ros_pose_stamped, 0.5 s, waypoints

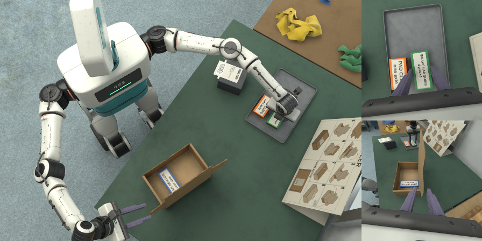R 617 -170 1026, 9 69 -72, 99 -15 -2, 34. L 553 543 821, -9 19 -98, 91 41 0, 57. Base. Camera 793 -111 2346, -28 17 -94, 54 84 -1
right_pose: {position: {x: 0.6174, y: -0.1702, z: 1.0265}, orientation: {x: -0.704, y: -0.603, z: -0.277, w: 0.253}}
right_gripper: {position: 0.0343}
left_pose: {position: {x: 0.5532, y: 0.5434, z: 0.8208}, orientation: {x: -0.540, y: -0.835, z: -0.058, w: 0.089}}
left_gripper: {position: 0.0571}
base: {forward: 0.0000, left: 0.0000, turn_left: 0.000}

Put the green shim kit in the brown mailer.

right_pose: {position: {x: 0.6173, y: -0.1699, z: 1.0264}, orientation: {x: -0.705, y: -0.602, z: -0.277, w: 0.252}}
left_pose: {position: {x: 0.5484, y: 0.5220, z: 0.9116}, orientation: {x: -0.640, y: -0.764, z: -0.048, w: 0.071}}
left_gripper: {position: 0.0550}
